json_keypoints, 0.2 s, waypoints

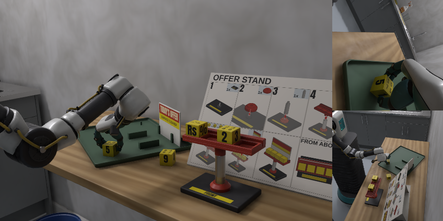R 546 -76 37, 32 27 -91, -33 93 16, 44, tips 15 17 124, 24 76 126, 6 76 125, -10 40 67, -21 39 60. Base. Camera -141 -928 424, 73 64 -25, 65 -76 -4
{"arm": {"points": [507.5, -108.6, 145.3, 556.9, -105.4, 31.4, 535.7, -46.2, 41.7], "thumb": [15.3, 17.2, 124.5], "index": [23.9, 76.2, 125.5], "middle": [6.1, 75.6, 125.0], "ring": [-9.7, 39.9, 66.5], "little": [-20.9, 39.0, 59.9]}, "base": [0.0, 0.0, 0.000]}

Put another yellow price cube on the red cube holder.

{"arm": {"points": [507.6, -108.6, 145.5, 555.7, -101.9, 32.3, 537.1, -49.7, 41.3], "thumb": [15.3, 21.2, 124.5], "index": [23.9, 71.1, 125.5], "middle": [6.1, 71.6, 125.0], "little": [-21.1, 39.0, 59.5]}, "base": [0.0, -0.2, 0.000]}
